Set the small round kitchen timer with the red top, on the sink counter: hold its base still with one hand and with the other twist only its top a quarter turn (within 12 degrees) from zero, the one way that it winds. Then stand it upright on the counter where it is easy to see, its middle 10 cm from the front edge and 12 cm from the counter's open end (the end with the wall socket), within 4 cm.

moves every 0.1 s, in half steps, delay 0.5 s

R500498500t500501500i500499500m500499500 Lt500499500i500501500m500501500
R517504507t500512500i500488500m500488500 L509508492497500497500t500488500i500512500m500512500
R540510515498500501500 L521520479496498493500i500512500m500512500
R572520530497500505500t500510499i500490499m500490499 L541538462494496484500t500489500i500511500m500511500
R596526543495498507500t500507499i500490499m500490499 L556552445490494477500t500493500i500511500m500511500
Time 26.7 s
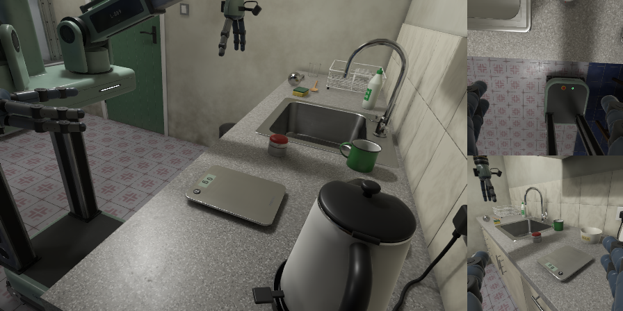C530 R431547366587507549549501413126t500425646i512574647m488574647e369541360 L501535484500600500461500408126t500575645i512426647m488426647e479484489

R611532554495498510500t500506500i500496500m500496500 L565562435488492468500t500494500i500511500m500511500
R619534560495498510500t500506500i500495500m500495500 L571566429484492464500t500495500i500511500m500511500
R619536566494500511500t500502502i500494501m500494501 L571570429484490461500t500494500i500504500m500504500
R619538571494500511500t500500499i500498500m500498500 L568574432484492461500t500493500i500504500m500504500
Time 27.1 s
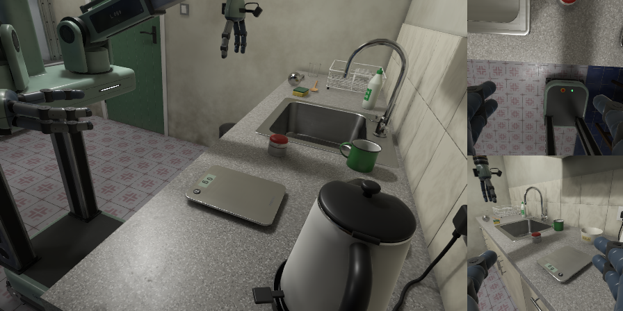C530 R435548368587507549549501413109t500436646i512562647m488562647e371542361 L503537482503600499461500408110t500564646i512437647m488437647e479485489

R616538577492500512500t500501500 L558574441487492467500t500492500i500503500m500503500
R612538580492498512500t500509500i500492500m500492500 L546568452489494472500t500497500i500506500m500506500
R611538581491498514500t500501500i500500499m500500499 L530548468493496483500t500498500i500502500m500502500
R608538583491498514500i500502500m500502500 L515526484t500501500
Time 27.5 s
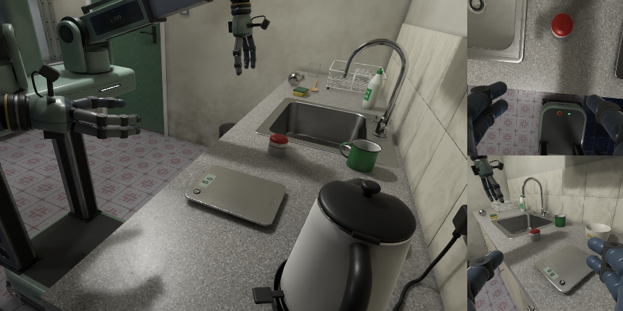C530 R453554377586513550550501413095t500443646i512555647m488555647e385543366 L515547472520598493465500406090t500557646i512450647m488450647e480494483

R608538586491500514500 L506508495t500489499i500508499m500508499
R605538589492500512500 L500502500499500498500t500500499i500499500m500499500
R603540590492500512500 L500500500t500500499
R602540592492498512500
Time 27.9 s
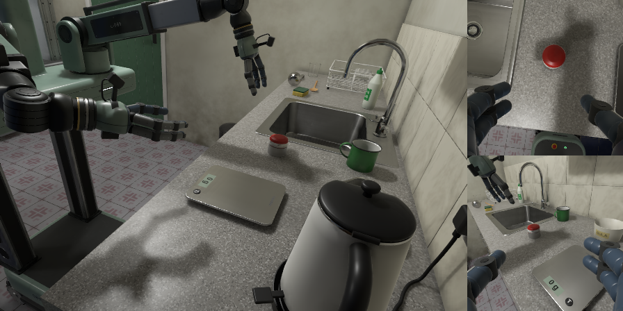C530 R472561389584521550551501414085t500447646i512550647m488550647e401545375 L525559462537592487469499405079t500550646i512454647m488454647e479507478

R603540593492498512500 Lt500501500
R603540593492498509500
R600542593492500509500
R600542593494500508500
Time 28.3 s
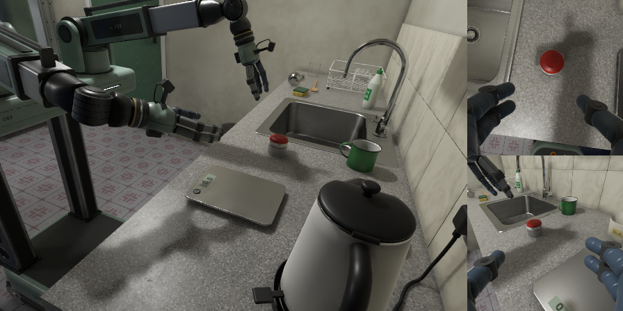C530 R490568403582530549552501414092t500445646i512554647m488554647e417546385 L526561461540591486470499405073t500546645i512456647m488456647e479511477

R599542591495500507500
R599544589497500505500
R591540580
R579536566
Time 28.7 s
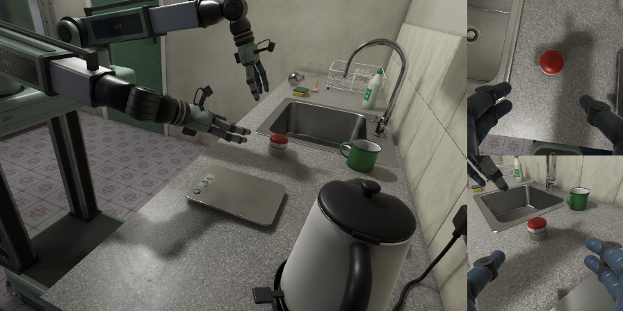C530 R507575419579537549553500415092t500445646i512554647m488554647e434549396 L526561461540591486470499405078t500548645i512453647m488453647e478511477

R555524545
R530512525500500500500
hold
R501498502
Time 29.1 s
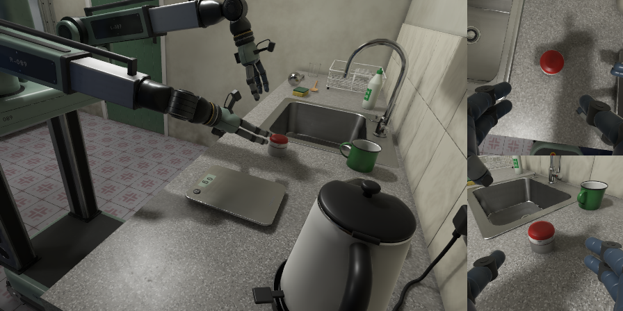C530 R524583434577542548553500415092t500445646i512554647m488554647e450553409 L526561461540591486470499405078t500548645i512453647m488453647e478511477

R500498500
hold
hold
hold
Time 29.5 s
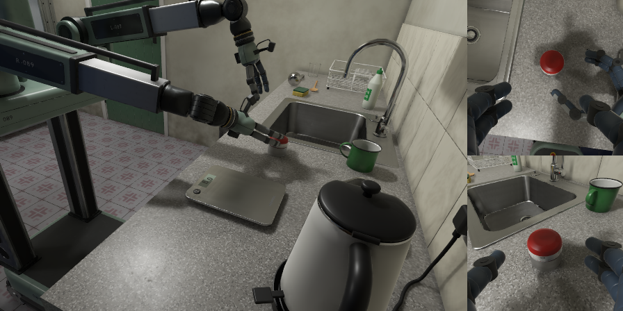C530 R533587441577542548553500415092t500445646i512554647m488554647e461557416 L526561461540591486470499405078t500548645i512453647m488453647e479511477

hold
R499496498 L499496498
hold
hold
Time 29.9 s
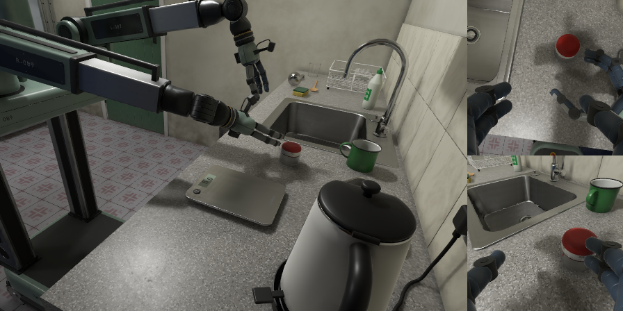C530 R533587442577542548553500415092t500445646i512554647m488554647e462557416 L526561461540591486470499405078t500548645i512453647m488453647e479511477

hold
R500498497t500502500
R510498481500502500500t500506500i500496500m500496500
R519500462500504500500
R535506443500508500500i500496500m500496500
R546518441500512500500i500497500m500497500
R552538462500512500500t500499500i500501500m500501500
R552554489500512500500t500504500i500495500m500495500
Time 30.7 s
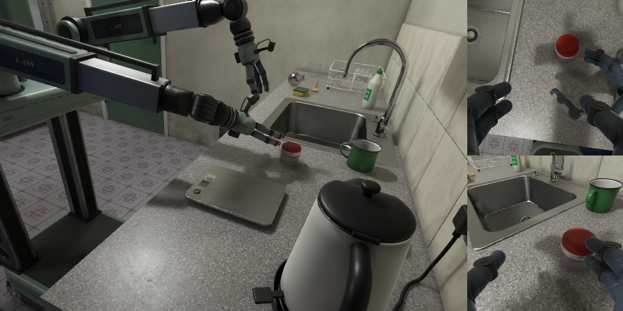C530 R533587441577542548553500415091t500445646i512554647m488554647e462557416 L526561460540591486470499405078t500548645i512453647m488453647e478511477

R547558512t500501500i500498500m500498500
R544554520t500506500i500494500m500494500
R538544519t500499500i500501500m500501500
R533536516i500501500m500501500
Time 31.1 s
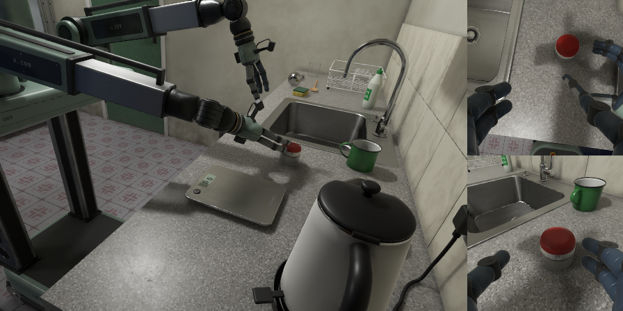C530 R539588433579542545549500413082t500450646i512550647m488550647e466558411 L526561460540591486470499405078t500548645i512453647m488453647e478511477

R526526514
R521518511
R512508508
hold
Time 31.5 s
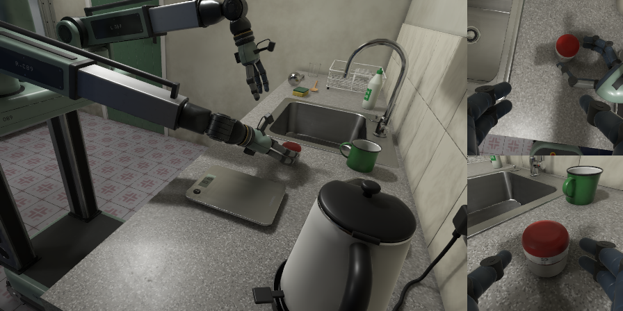C530 R546597433581542541546500411077t500452646i512547647m488547647e473566412 L526561460540591486470499405078t500548645i512453647m488453647e478511477

hold
hold
Rt500506500i500494500m500494500
Rt500512500i500488500m500488500
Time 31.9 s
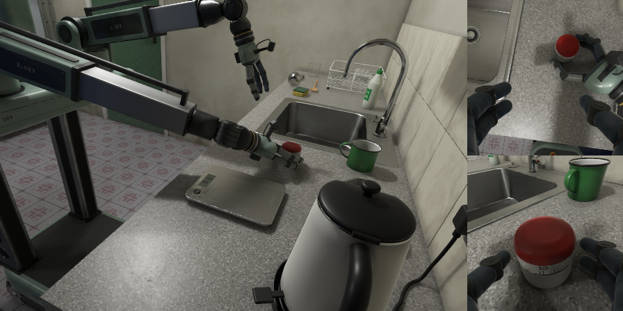C530 R551602436581542541545500411079t500451646i512547647m488547647e478570414 L526561460540591486470499405078t500548645i512453647m488453647e478511477

hold
Rt500511500i500489500m500489500
Rt500504499i500496499m500496499
Rt500514497i500490498m500489498
Rt500524493i500482496m500482496
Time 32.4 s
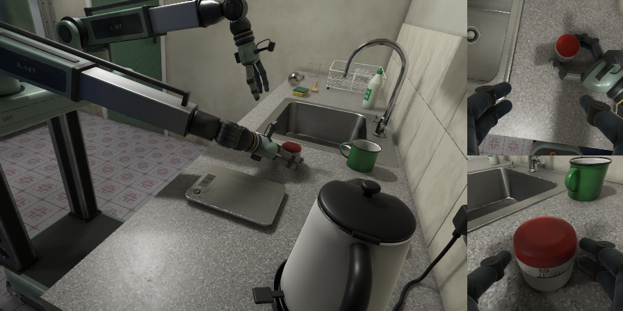C530 R552603436581542541545500411073t500454646i512545647m488545647e479571415 L526561460540591486470499405078t500548645i512453647m488453647e479511477

Rt500526493i500481496m500481496
Rt500529492i500478495m500477495
Rt500528492i500477495
hold
hold
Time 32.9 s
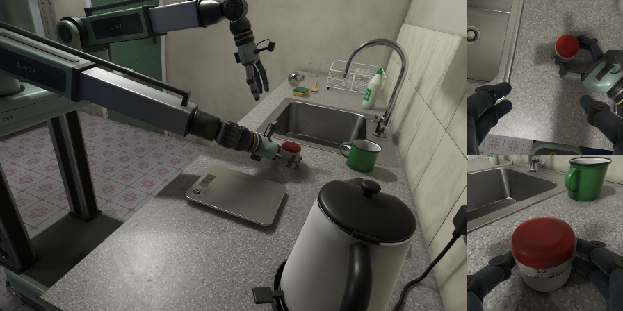C530 R552603436581542541545500411057t500462646i512536647m488537647e479571415 L526561460540591486470499405078t500548645i512453647m488453647e479511477

R497496500
R497482500
R493468501 L499500498
R475452498 L497504484502502506500
R451448498 L495510467506502513500
R419458496 L492516443511506525500
R398474493 L492522427512506532500
R387488493 L491526414515508538500
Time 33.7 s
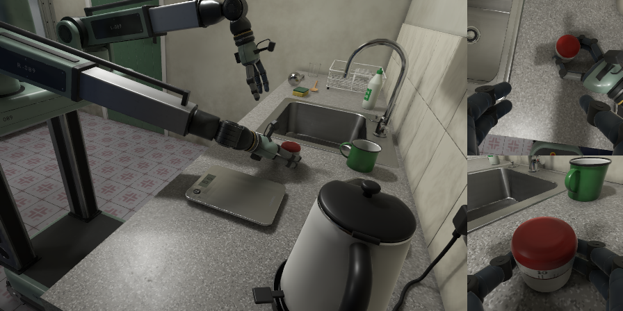C530 R552602436581542541545500411054t500464645i512535646m488536646e479571415 L526561460540591486470499405078t500548645i512453647m488453647e478511477

R387496493 L490530413516508539500
R400498495 L491534417515508538500
R419498496 L492542427515508535500
R449498500 L495554449510506526500
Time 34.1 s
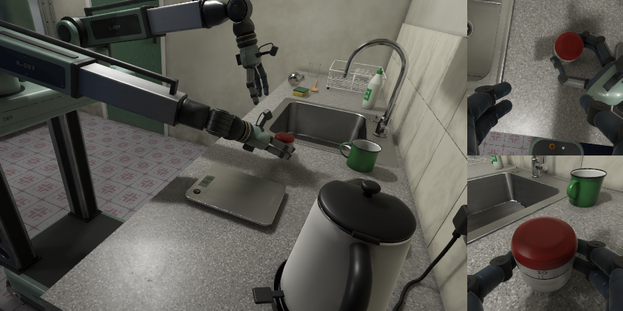C530 R543595436581542541545500411054t500464645i512535646m488536646e472564415 L525563455532594489468499405078t500548645i512453647m488453647e482511472

L495562467506504516500
L497564487
L499558496500500503500
L499546498
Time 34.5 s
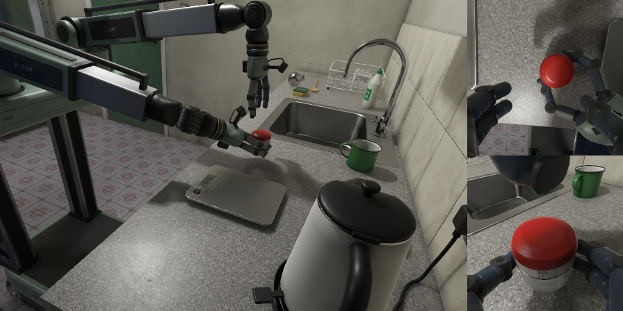C530 R526594435581542541545500411054t500464645i512535646m488536646e454563414 L523569441510599496464500407078t500548645i512453647m488453647e494512456

L500534500
L500520500
hold
hold
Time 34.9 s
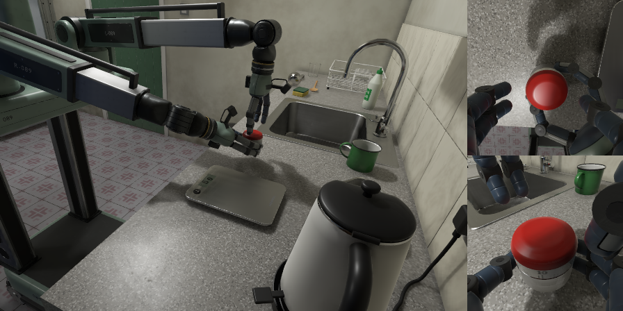C530 R521594435581542541545500411054t500464645i512535646m488536646e448562414 L523579435500600500462500408078t500548645i512453647m488453647e500519447

hold
L497498500t500493501i500505500m500505500
L494498500t500487501i500511500m500511500
Lt500489500i500511500m500511500
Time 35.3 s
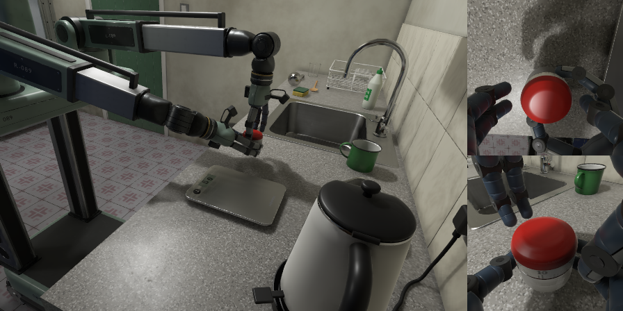C530 R521594435581542541545500411054t500464645i512535646m488536646e448562414 L523585435500600500462500408078t500548645i512453647m488453647e500525447

Lt500489500i500512500m500512500
R499498498 Lt500498499i500501499m500501499
L498498501500504500500t500490498i500505499m500506499
L498498501500518500500t500479494i500513497m500513497
L498498501500536500500t500473492i500518496m500519496
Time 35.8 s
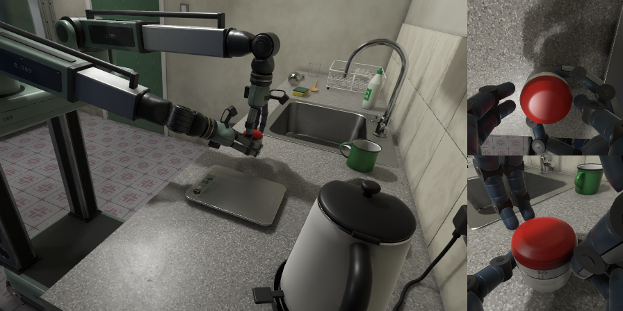C530 R521594435581542541545500411054t500464645i512535646m488536646e448562414 L522585435500600500462500408063t500540646i512460647m488460647e500526447

L500498500502562499500t500475493
L501496502502584499500t500471492i500522495m500523495
L501496502502602499500
L500496503500612500500m500522495
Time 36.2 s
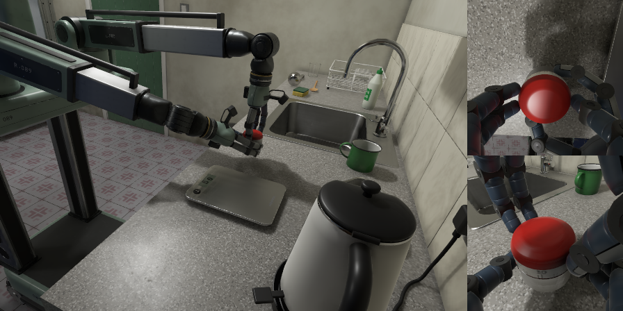C530 R521594435581542541545500411054t500464645i512535646m488536646e448562414 L522585435500600500462500408057t500538646i512464647m488464647e500526447

L500496503500618500500
L500496503500620500500
L501498502500616500500
L501498502502608499500
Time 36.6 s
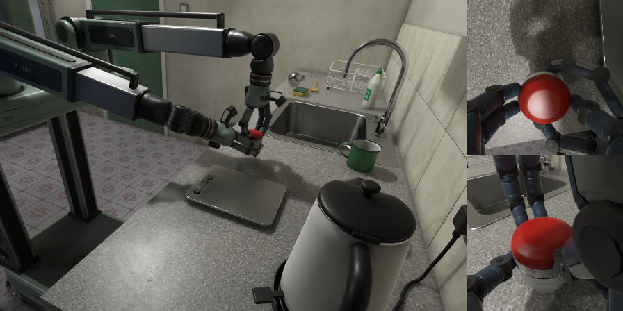C530 R521594435581542541545500411054t500464645i512535646m488536646e448562414 L522585435500600500431500427053t500536645i512466646m488465646e500526447

L501498502502590499500
L500496503502570499500
L500496503500544500500
hold
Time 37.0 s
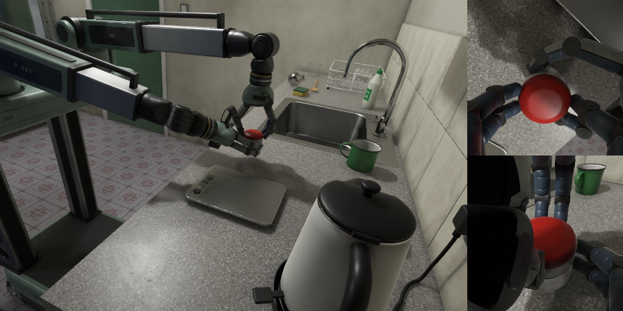C530 R521594435581542541545500411054t500464645i512535646m488536646e448562414 L522585435500600500401500485053t500536645i512466646m488465646e500526447

hold
hold
hold
Lt500485497i500511498m500511498
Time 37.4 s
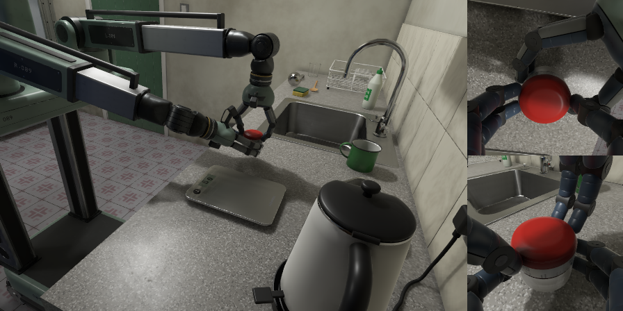C530 R521594435581542541545500411054t500464645i512535646m488536646e448562414 L522585435500600500406500534053t500536645i512466646m488465646e500526447

Lt500500499i500501500m500501500
Lt500502500i500498500m500498500
L500498500t500504500i500496500m500496500
Lt500509500i500489500m500490500
Lt500512500i500487500m500489500
Lt500507500i500492500m500492500
hold
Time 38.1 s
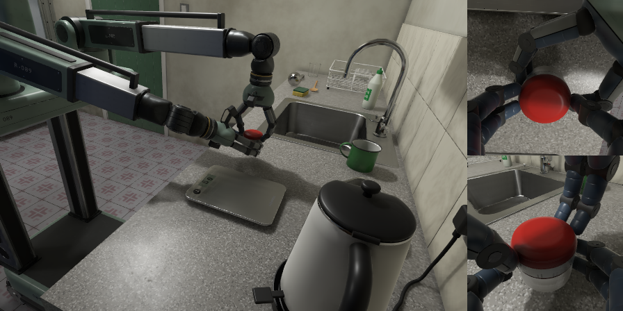C530 R521594435581542541545500411054t500464645i512535646m488536646e448562414 L522585435499600500408499540056t500538645i512465646m488464647e500526447

Lm500499500
hold
L498492501t500500501
L498480501
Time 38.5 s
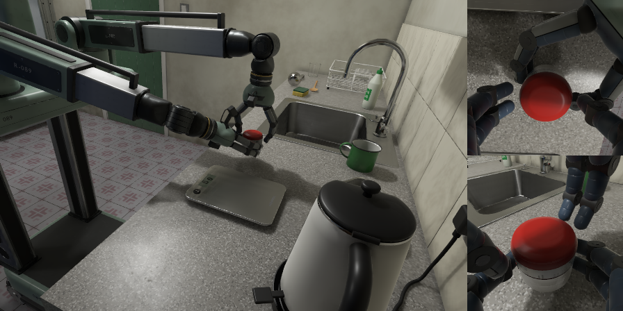C530 R521594435581542541545500411054t500464645i512535646m488536646e448562414 L522585435500600500408500540073t500546645i512456647m488456647e500526447

L498462501497500497500
L498446501498500494500
R492494488 L500430506494500484500
R479492467 L501420513489500475500
R464488438 L507414526485500465500
R450486413 L513416545484500461500
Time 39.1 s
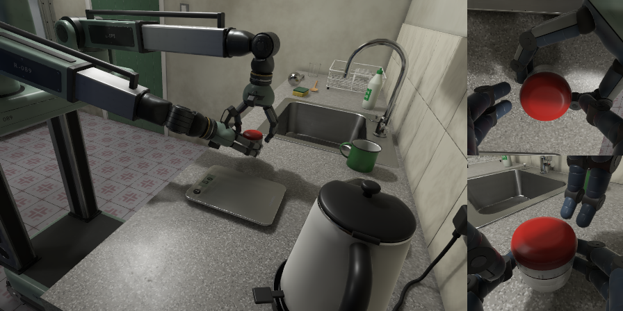C530 R521594435581542541545500411054t500464645i512535646m488536646e448562414 L522585435500600500408500540078t500548646i512453647m488453647e500525447

R440484396 L519424558483500459500
R437484385 L521438564484500461500
R434484382 L518458554488500471500
R434484380 L511476533493500483500
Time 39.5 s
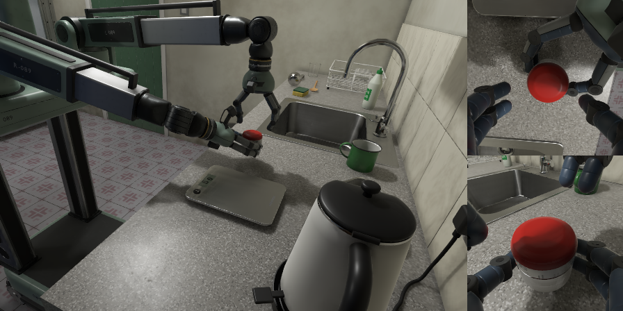C530 R521594434581542541545500411054t500464645i512535646m488536646e447562413 L522576436505600498408505540078t500548646i512453647m488453647e496517449

R434484380 L505490514
R434486380
R434488380
R433488381
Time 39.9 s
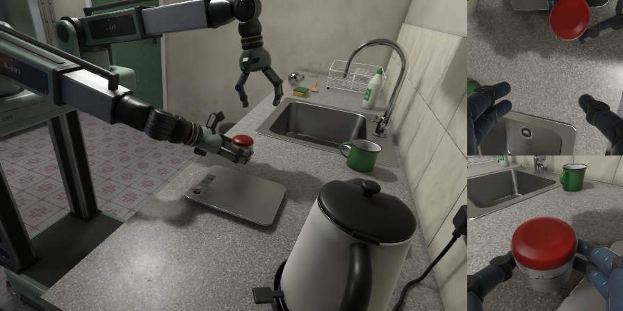C530 R511592417581542541545500411054t500464645i512535646m488536646e439560400 L526562444529595488413531538078t500548646i512453647m488453647e486509462

R433490381
R433492381
R434494380
R434496380
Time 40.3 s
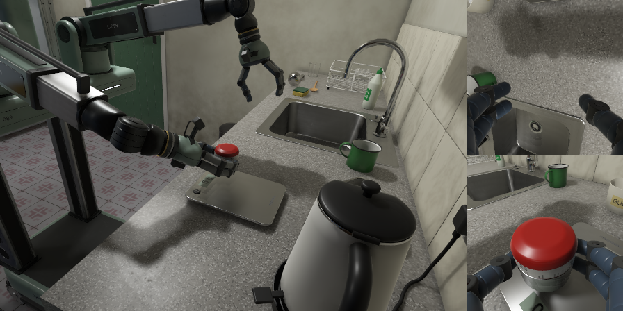C530 R501590397581542541545500411054t500464645i512535646m488536646e430558384 L527559448536592485416539537078t500548646i512453647m488453647e483508467

R434498380
R433502381
R434504382
R437510385
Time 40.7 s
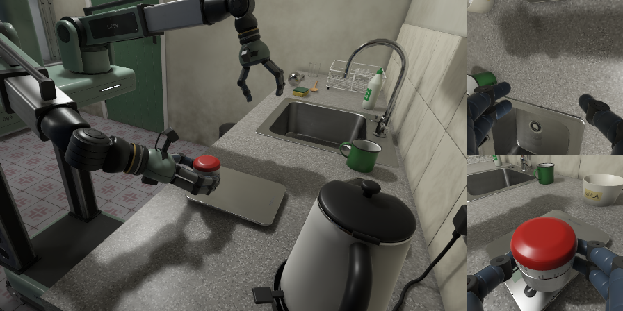C530 R490588377581542541545500411054t500464645i512535646m488536646e421557368 L527559448536592485416539537078t500548646i512453647m488453647e483508467

R444520397
R453538416
R467550441
R480558465
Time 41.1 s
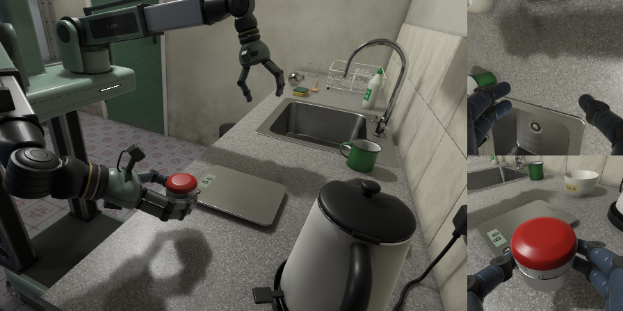C530 R479588357581542541545500411054t500464645i512535646m488536646e413558350 L527559448536592485416539537078t500548646i512453647m488453647e483508467

R490552482
R495544494
R497528497
hold
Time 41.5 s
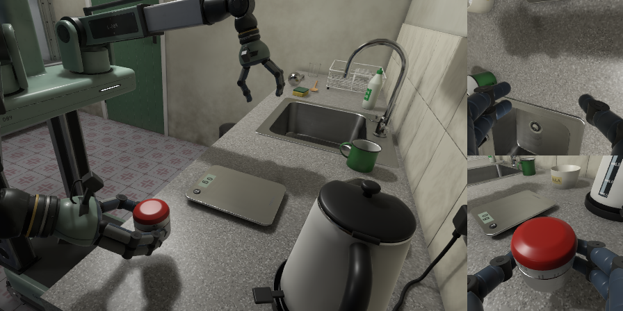C530 R469591339581542541545500411054t500464645i512535646m488536646e406561334 L527559448536592485416539537078t500548646i512453647m488453647e483508467

hold
hold
hold
hold
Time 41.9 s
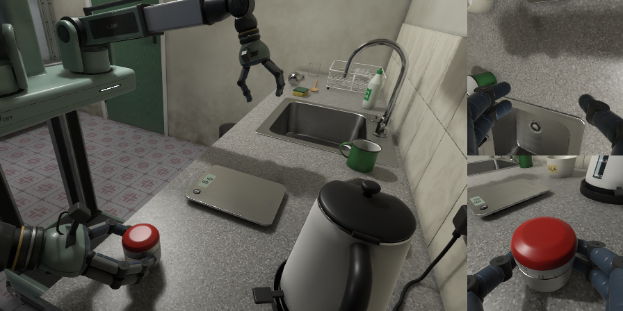C530 R466600334581542541546500411054t500464645i512535646m488536646e404569330 L527559448536592485416539537078t500548646i512453647m488453647e483508467

hold
R500496503 L500500503
hold
hold
R501498502t500514497i500489498m500488498
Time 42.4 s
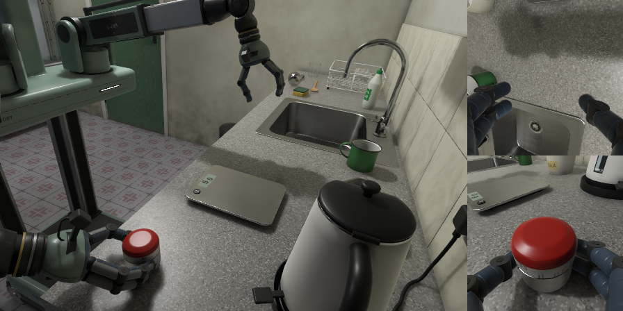C530 R466603334581542541545500411054t500464645i512535646m488536646e404570330 L527559448536592485416539537078t500548646i512453647m488453647e483508467

Rt500501500i500500501m500499500
Rt500498500i500502500m500502500
Rt500496500i500504500m500504500
Rt500490500i500510500m500510500
Rt500478500i500522500m500522500
Rt500470500i500530500m500530500
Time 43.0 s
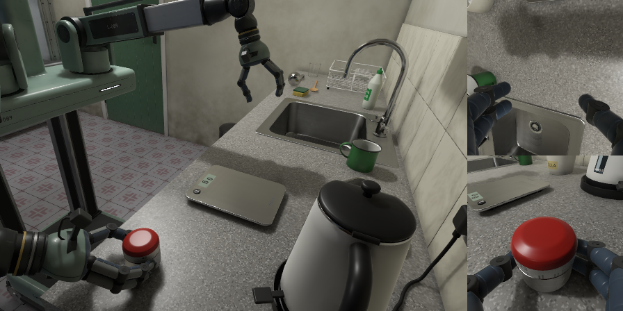C530 R466603334581542541545500411055t500464645i512535646m488536646e404570330 L527559448536592485416539537078t500548646i512453647m488453647e483508467

Rt500476500i500523500m500523500
Ri500513500
Rt500495500i500508499m500507499
Rt500495499
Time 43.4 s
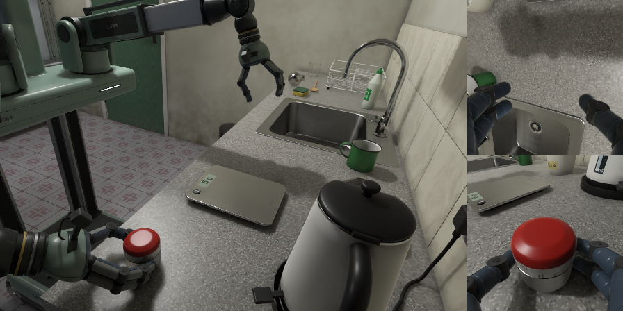C530 R466603334581542541545500411062t500460645i512539647m488539646e404570330 L527559448536592485416539537078t500548646i512453647m488453647e483508467

Rt500497500m500503500
Rt500499500
hold
R496496498
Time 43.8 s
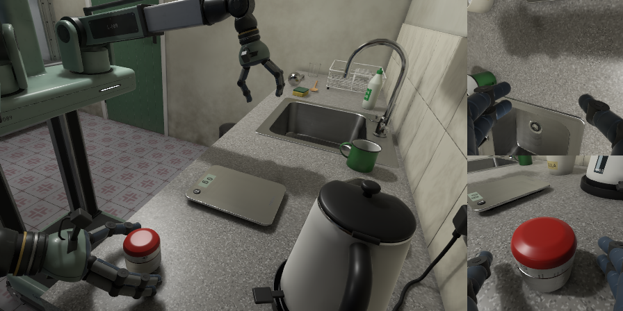C530 R466603334581542541545500411122t500429646i512568647m488569647e404570330 L527559448536592485416539537078t500548646i512453647m488453647e483508467

R490492495
R481484490
R470476487
R461466483
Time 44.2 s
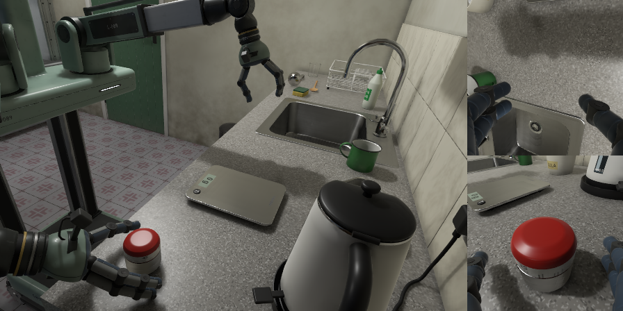C530 R466603334581542541545500411126t500425645i512574647m488574647e404570330 L527559448536592485416539537078t500548646i512453647m488453647e483508467

R455454479
R449440475
R445424474
R446416475
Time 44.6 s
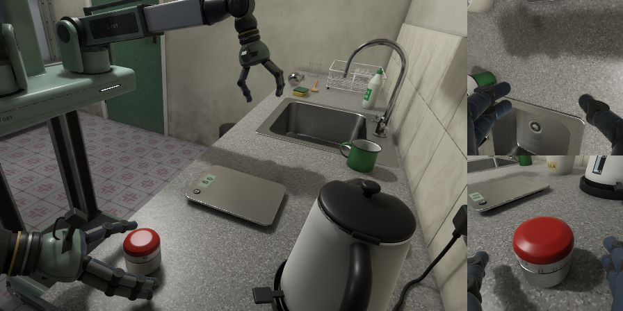C530 R465601333581542541545500411126t500425646i512574647m488574647e403569329 L527559448536592485416539537078t500548646i512453647m488453647e483508467

R453414477
R467432484
R482458492
hold
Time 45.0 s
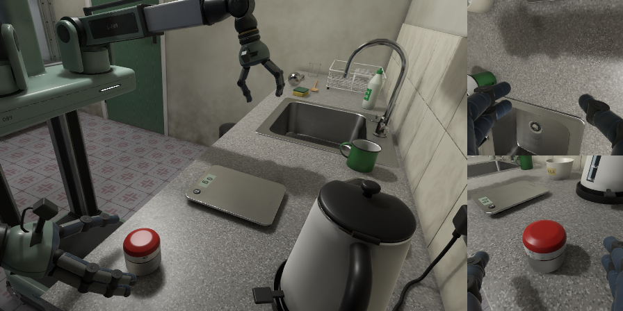C530 R458595330581542541545500411126t500425646i512574647m488574647e397564327 L527559448536592485416539537078t500548646i512453647m488453647e483508467

hold
hold
hold
hold
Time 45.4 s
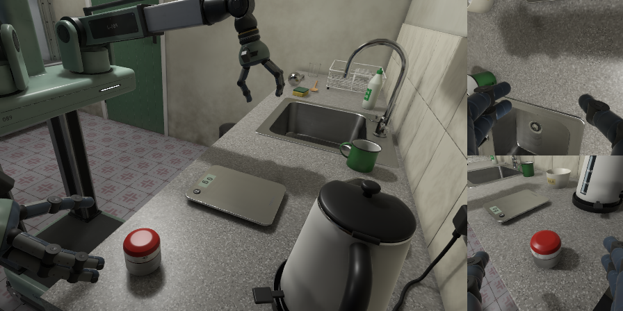C530 R450582326581542541545500411126t500425646i512574647m488574647e390553324 L527559448536592485416539537078t500548646i512453647m488453647e483508467

hold
hold
hold
hold
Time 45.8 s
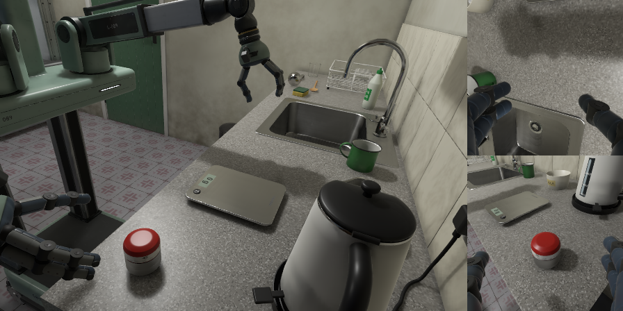C530 R449580326581542541545500411126t500425646i512574647m488574647e390551323 L527559448536592485416539537078t500548646i512453647m488453647e483508467

hold
hold
hold
hold
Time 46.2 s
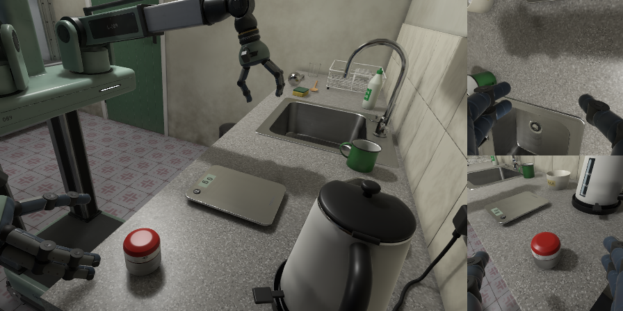C530 R449580326581542541545500411126t500425646i512574647m488574647e390551323 L527559448536592485416539537078t500548646i512453647m488453647e483508467

hold
hold
hold
hold
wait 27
done
